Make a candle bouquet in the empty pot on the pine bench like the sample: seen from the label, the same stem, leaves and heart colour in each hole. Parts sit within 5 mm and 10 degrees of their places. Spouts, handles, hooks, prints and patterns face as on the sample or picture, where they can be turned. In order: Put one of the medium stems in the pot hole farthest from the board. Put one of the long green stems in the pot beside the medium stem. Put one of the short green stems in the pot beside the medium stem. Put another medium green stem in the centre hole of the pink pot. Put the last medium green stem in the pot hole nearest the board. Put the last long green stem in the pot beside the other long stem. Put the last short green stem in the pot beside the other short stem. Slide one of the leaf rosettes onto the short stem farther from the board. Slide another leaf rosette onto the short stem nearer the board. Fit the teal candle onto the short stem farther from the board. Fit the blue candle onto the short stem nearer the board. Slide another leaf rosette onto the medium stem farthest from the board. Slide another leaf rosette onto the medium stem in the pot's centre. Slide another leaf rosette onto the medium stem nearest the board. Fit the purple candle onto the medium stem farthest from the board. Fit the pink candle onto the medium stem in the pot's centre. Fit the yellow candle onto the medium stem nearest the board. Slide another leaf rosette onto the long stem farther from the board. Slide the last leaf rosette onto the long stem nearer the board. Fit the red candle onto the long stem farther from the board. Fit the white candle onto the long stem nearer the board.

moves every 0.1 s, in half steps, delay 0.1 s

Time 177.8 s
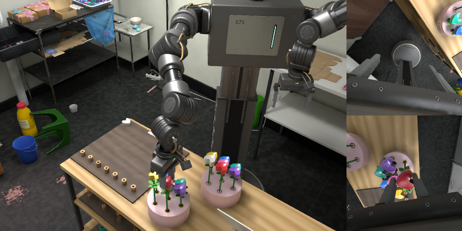C537 R499707437500600500443500418037e500621498 L614682508500600500400500508110e662574502

R500498500
hold
hold
R500506500500502500500
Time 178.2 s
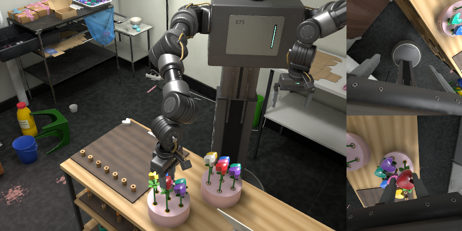C537 R499707436500600500443500418037e500621498 L614682508500600500400500508110e662574502

R498514499500506500500
R500520500
R500522500
R501524498
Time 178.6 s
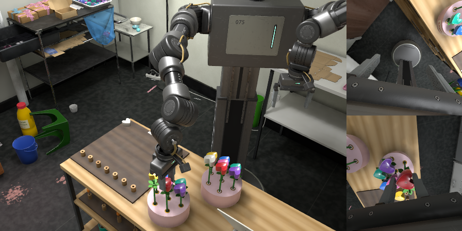C537 R499710436500600500441500419037e500623497 L614682508500600500400500508110e662574502

R500524500
R500520500
hold
hold
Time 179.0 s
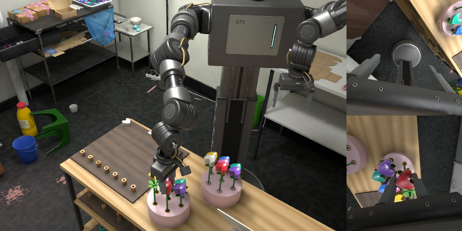C537 R499712436500600500441500419037e501625497 L614682508500600500400500508110e662574502

hold
R497504501500500500509
R497500501500500500512
hold
hold
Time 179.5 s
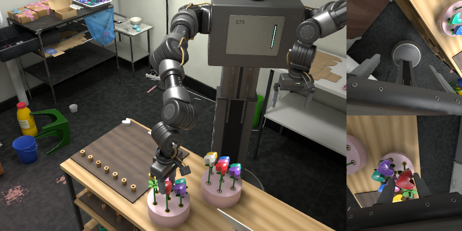C537 R499712436500600500441500419049e500625497 L614682508500600500400500508110e662574502

hold
hold
R502498501
hold
